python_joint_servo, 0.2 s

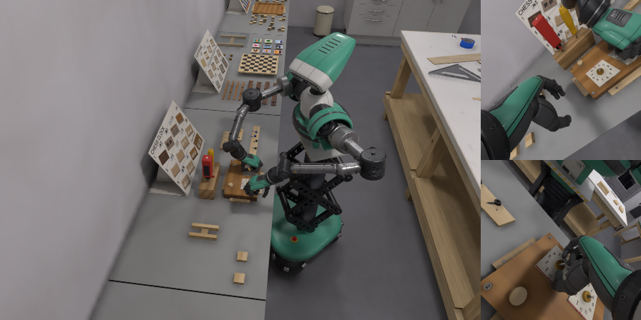R joints 88 -8 -95 58 119 -97 -113, 372 122 906, 1 0 -100, -100 1 -1, 17, tips 17 25 106, 17 69 108, 6 43 74, -10 40 66, -22 39 60. L joints 53 109 -54 128 100 -41 -4, 395 352 994, 0 0 -100, -91 42 0, 44, tips 15 -17 124, 24 -77 125, 7 -77 125, -10 -40 66, -21 -39 59. Torso joints 270. Base. Camera 661 1355 2155, -14 -72 -68, -98 18 1
right.servo_j([1.532, -0.141, -1.664, 1.015, 2.077, -1.692, -1.965])
right.gripper.move(0.017)
right.move_thumb(0.017, 0.025, 0.106)
right.move_index(0.017, 0.069, 0.108)
right.move_middle(0.006, 0.043, 0.074)
right.move_ring(-0.010, 0.040, 0.066)
right.move_little(-0.022, 0.039, 0.060)
left.servo_j([0.931, 1.899, -0.948, 2.228, 1.741, -0.720, -0.074])
left.gripper.move(0.044)
left.move_thumb(0.015, -0.017, 0.124)
left.move_index(0.024, -0.077, 0.125)
left.move_middle(0.007, -0.077, 0.125)
left.move_ring(-0.010, -0.040, 0.066)
left.move_little(-0.021, -0.039, 0.059)
torso.move(0.270)
base.move(0.000, 0.000, 0.000)

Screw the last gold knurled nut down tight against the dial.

right.servo_j([1.531, -0.133, -1.663, 1.023, 2.078, -1.687, -1.958])
right.gripper.move(0.009)
right.move_thumb(0.018, 0.032, 0.106)
right.move_index(0.018, 0.062, 0.108)
right.move_middle(0.006, 0.044, 0.074)
right.move_ring(-0.010, 0.041, 0.065)
right.move_little(-0.021, 0.039, 0.060)
left.move_thumb(0.015, -0.018, 0.124)
left.move_index(0.024, -0.076, 0.125)
left.move_ring(-0.010, -0.040, 0.065)
left.move_little(-0.021, -0.039, 0.060)
